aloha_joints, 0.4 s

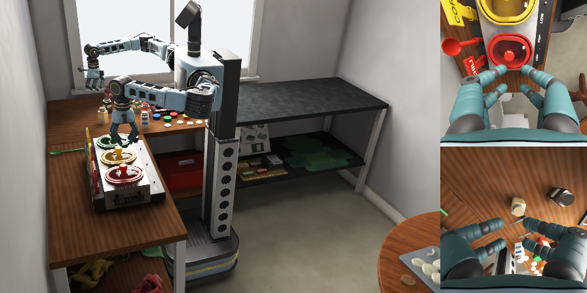R joints 99 77 -103 91 -88 86 -46, 462 -454 203, -1 0 -100, -51 -86 0, 24, tips 19 -20 109, 19 20 109, -19 20 109, -19 -20 109. L joints 118 68 -111 117 -79 91 -136, 418 279 279, 0 1 -100, -100 4 0, 21, tips 19 19 131, 19 -19 131, -19 -19 131, -19 19 131. Torso joints 752. Base. Camera 586 1617 1013, -34 -80 -49, -93 36 6
[2.065, 1.193, -1.934, 2.034, -1.371, 1.583, -2.367, 0.19, 0.019, 0.019, 0.131, 0.019, -0.019, 0.131, -0.019, -0.019, 0.131, -0.019, 0.019, 0.131, 1.721, 1.342, -1.795, 1.586, -1.539, 1.496, -0.802, 0.21, 0.019, -0.020, 0.109, 0.019, 0.020, 0.109, -0.019, 0.020, 0.109, -0.019, -0.020, 0.109, 0.752, 0.000, 0.000, 0.000]

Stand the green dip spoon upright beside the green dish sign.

[2.066, 1.198, -1.935, 2.035, -1.373, 1.584, -2.371, 0.19, 0.019, 0.019, 0.131, 0.019, -0.019, 0.131, -0.019, -0.020, 0.131, -0.019, 0.019, 0.131, 1.723, 1.343, -1.794, 1.591, -1.541, 1.498, -0.797, 0.22, 0.019, -0.021, 0.109, 0.019, 0.020, 0.109, -0.019, 0.020, 0.109, -0.019, -0.020, 0.109, 0.752, -0.008, 0.011, 0.132]
